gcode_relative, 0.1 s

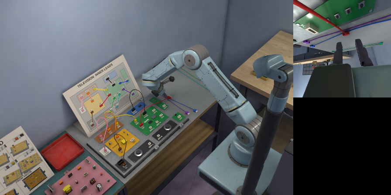R 616 -37 65, -9 -47 -88, 98 -19 1, 30. Base. Camera -267 877 1343, 53 -46 -71, -71 -70 -7

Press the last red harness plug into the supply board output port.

G91 G1 X-2.6 Y-9.7 Z-8.8 A-1.4 B0.4 C3.2 S30.3
